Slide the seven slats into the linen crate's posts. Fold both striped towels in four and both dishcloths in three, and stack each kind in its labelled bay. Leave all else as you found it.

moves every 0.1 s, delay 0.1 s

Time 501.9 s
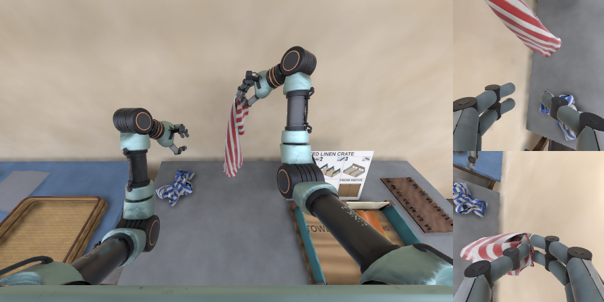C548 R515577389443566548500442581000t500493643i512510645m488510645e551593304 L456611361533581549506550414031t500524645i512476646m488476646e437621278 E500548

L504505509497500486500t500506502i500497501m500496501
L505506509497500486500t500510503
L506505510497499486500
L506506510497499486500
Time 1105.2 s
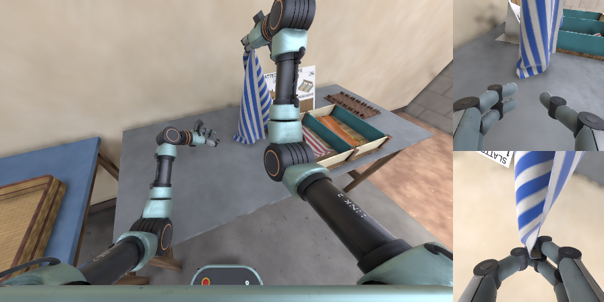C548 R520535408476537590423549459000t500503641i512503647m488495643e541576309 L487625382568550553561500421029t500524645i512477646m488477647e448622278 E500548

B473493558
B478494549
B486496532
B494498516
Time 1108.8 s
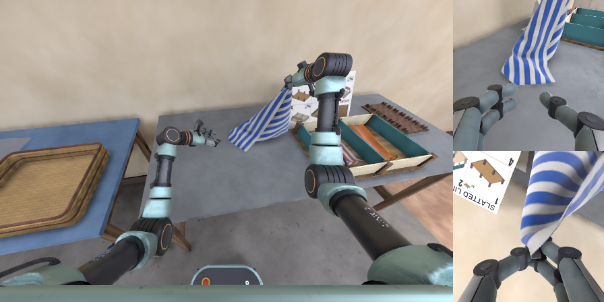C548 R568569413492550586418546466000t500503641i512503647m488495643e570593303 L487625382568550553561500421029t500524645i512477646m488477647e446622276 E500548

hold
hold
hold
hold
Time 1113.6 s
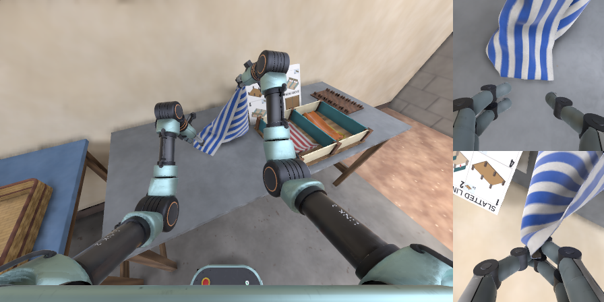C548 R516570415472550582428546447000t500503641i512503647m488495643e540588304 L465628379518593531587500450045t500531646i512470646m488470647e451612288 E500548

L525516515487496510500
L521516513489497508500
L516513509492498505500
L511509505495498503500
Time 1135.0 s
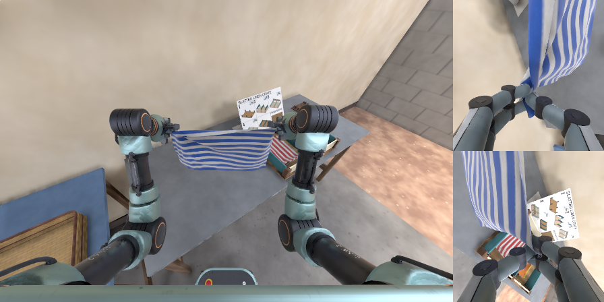C548 R552599367494572569500431572000t500501642i512504647m488499646e553620278 L441602367500572569500569428000t500504643i512494644m488494645e442622277 E500548

hold
hold
hold
hold
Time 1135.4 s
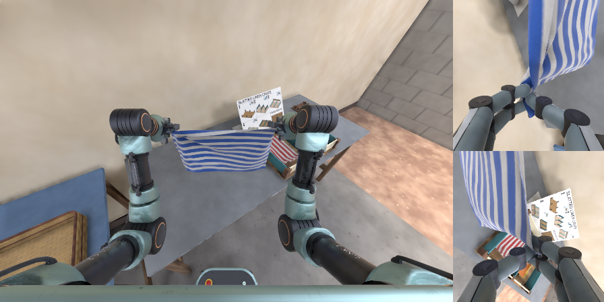C548 R552599367494572569500431572000t500501642i512504647m488499646e553620278 L441602367500572569500569428000t500504643i512494644m488494645e442622277 E500548

hold
hold
hold
hold
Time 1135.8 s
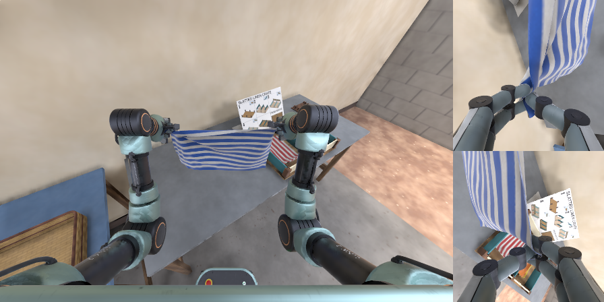C548 R552599367494572569500431572000t500501642i512504647m488499646e553620278 L441602367500572569500569428000t500504643i512494644m488494645e442622277 E500548

hold
hold
hold
hold
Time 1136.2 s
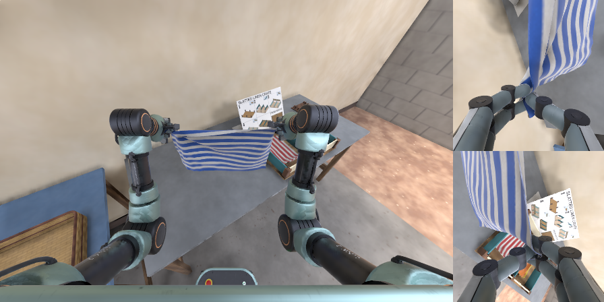C548 R552599367494572569500431572000t500501642i512504647m488499646e553620278 L441602367500572569500569428000t500504643i512494644m488494645e442622277 E500548

hold
hold
hold
hold
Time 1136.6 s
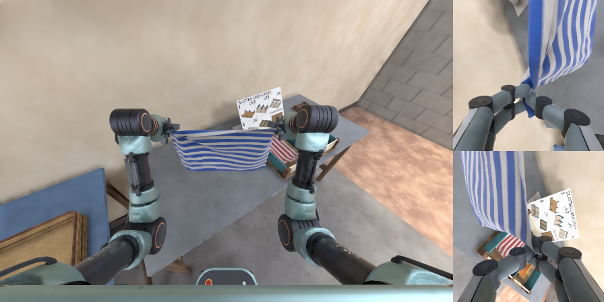C548 R552599367494572569500431572000t500501642i512504647m488499646e553620278 L441602367500572569500569428000t500504643i512494644m488494645e442622277 E500548

hold
R501501493 L501502494
R502503487499500500500 L501507487499500500500
R504506478498501500500 L502512479498501500500
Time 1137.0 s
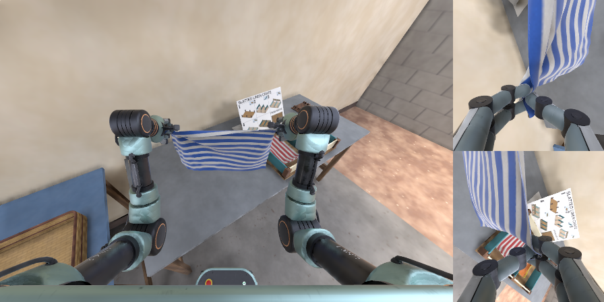C548 R552600366494572569500431572000t500501642i512504647m488499646e553621278 L441602366500572569500569428000t500504643i512494644m488494645e442622276 E500548

R505509473498501500500 L502516475497501499500
R505512471498501499500 L502520473496501499500
R504513473497501499500 L502521474
R504514475497501499500 L503522475496501500500
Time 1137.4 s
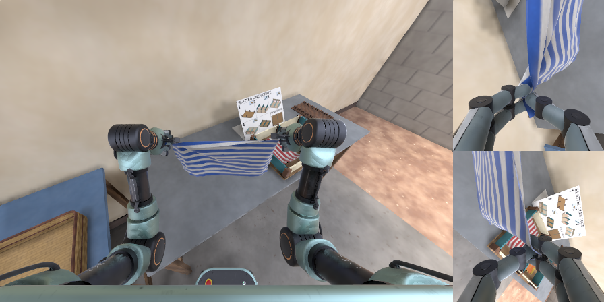C548 R554604355496574567500433574000t500501642i512504647m488499646e553625271 L442610355501575566500566425000t500504643i512494644m488494645e442627268 E500548

R504515476497501499500 L502523476496500500500
R504517477497501499500 L502524477495500500500
R503518478496501500500 L502524479495500500500
R503515483497501500500 L501519483496500500500
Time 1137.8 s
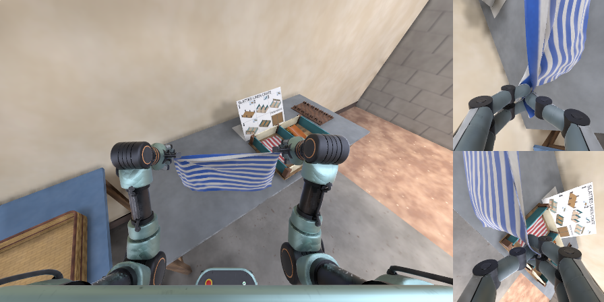C548 R556611345497577564500436577000t500501642i512504647m488499646e553629262 L443620346502579561500561421000t500504643i512494644m488494645e444631256 E500548

R502510489498501499500 L501514489
R501506494 L500507494499500500500
L499502498499500500500
hold
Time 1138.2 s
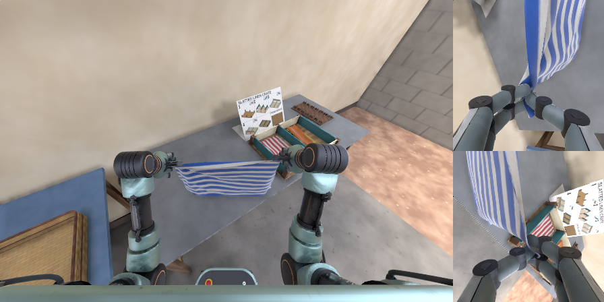C548 R556615341499579562500438579000t500501642i512504648m488499646e552631256 L444625342502581559500559419000t500504643i512494644m488494645e446632250 E500548

hold
hold
hold
hold
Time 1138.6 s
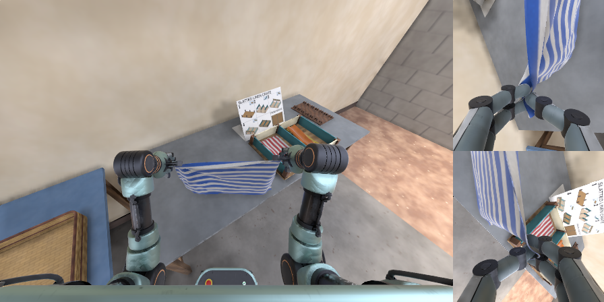C548 R556616341499579562500438579000t500501642i512504648m488499646e552631255 L444625342502581559500559419000t500504643i512494644m488494645e446632250 E500548

hold
hold
hold
hold
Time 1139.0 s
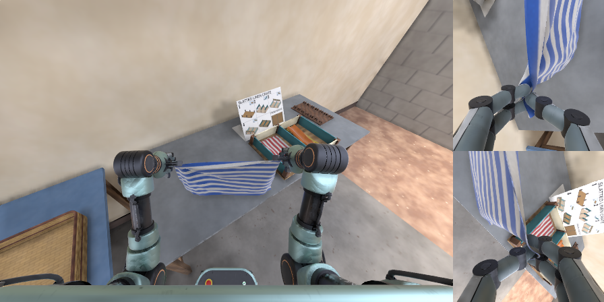C548 R556616341499579562500438579000t500501642i512504648m488499646e552631255 L444625342502581559500559419000t500504643i512494644m488494645e446632250 E500548

hold
hold
hold
hold
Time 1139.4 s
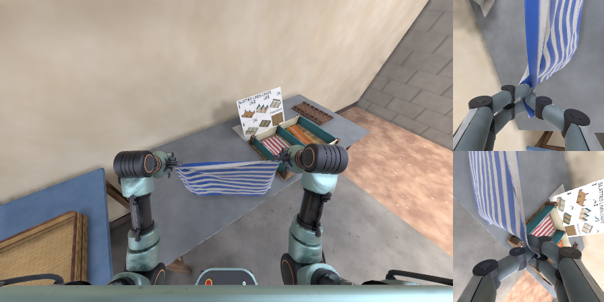C548 R556616341499579562500438579000t500501642i512504648m488499646e552631255 L444625342502581559500559419000t500504643i512494644m488494645e446632250 E500548

hold
hold
hold
hold
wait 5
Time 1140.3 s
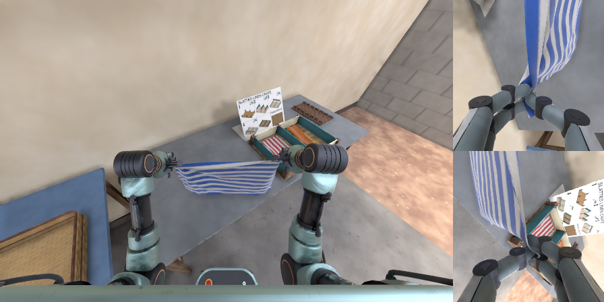C548 R556616341499579562500438579000t500501642i512504648m488499646e552631255 L444625342502581559500559419000t500504643i512494644m488494645e446632250 E500548

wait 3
R501502501 L500504501
R501506502500500501500 L499508502499500500500
R500511504499500501500 L499514504498500501500
R500515508498500500500 L499517507498500501500
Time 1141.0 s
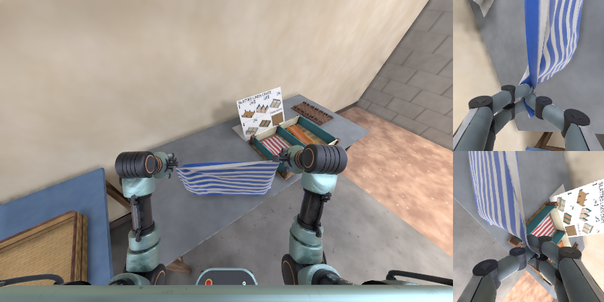C548 R556617342498579562501438579000t500501642i512504648m488499646e553631255 L444627342502581558500558419000t500504643i512494644m488494646e445633249 E500548

R500518514498500500500 L499520512497500501500
R500518518498500500500 L498519517496500500500
R500516524498500500500 L498516521496500500500
R501514528498500500500 L499514523496500500500
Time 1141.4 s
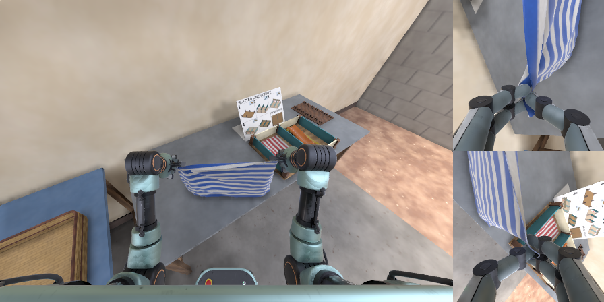C548 R556624347498581559500441581000t500501642i512504648m488499646e554631255 L444635347501584554499554416000t500504643i512494644m488494646e445632251 E500548

R501512529498500500500 L499511525496500501500
R501510529498500500500 L499508525496500501500
R501508530498500500500 L499507526496500500500
R501507530498501500500 L499507526496500500500
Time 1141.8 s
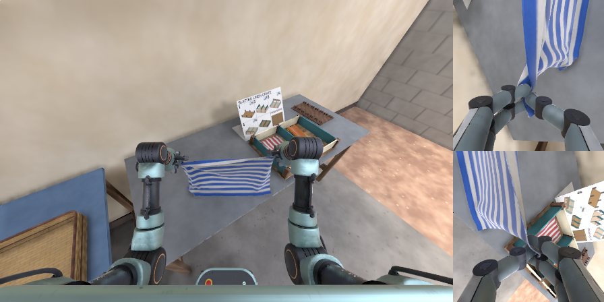C548 R556630359498583556500444583000t500501642i512504648m488499646e556629262 L444640357501587549499549413000t500504643i512494644m488494646e444630260 E500548

R501508530 L499508527496500500500
R501509528499500500500 L499508525497500500500
R501508524 L499507523497500500500m500521489
R501507521500500500500 L499506520
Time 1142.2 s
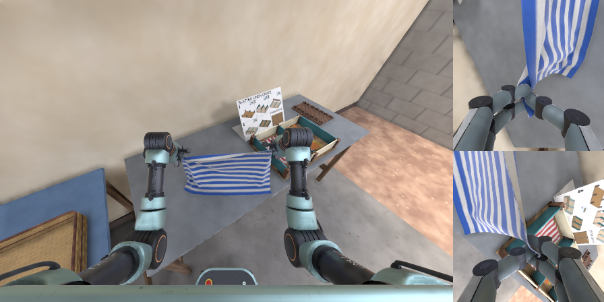C548 R556634371498585553500447585000t500501642i512504648m488499646e557625271 L444644367502590543500543410000t500504643i512494644m488494646e443625270 E500548

R501505515 L499505515499500501500
R501503510 L499503509499500501500
R501500505 L499500504
hold
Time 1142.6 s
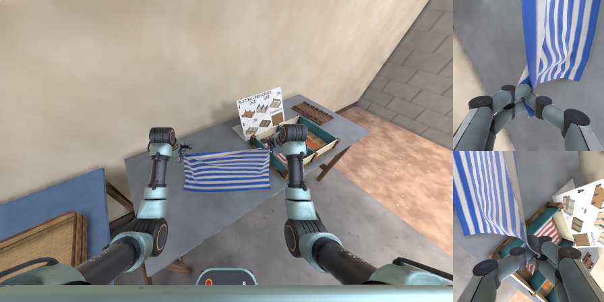C548 R556637378498585553500447585000t500501642i512504648m488499646e557623275 L444647374501591541499541409000t500504643i512494644m488494646e443622276 E500548

hold
hold
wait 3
R503502504 L499502504
R504506510 L499505510501499500500
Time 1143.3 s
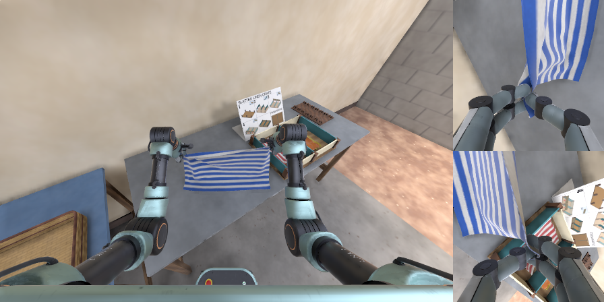C548 R556637378498585553500447585000t500501642i512503648m488499646e557622276 L444647374501591541499541409000t500504643i512494644m488494646e443622276 E500548

R506511518 L498510518502499500500
R507515524501500500500 L498514523503500500500
R507517527502500500500 L498517525503500500500
R506517527503500499500 L497517526504500501500
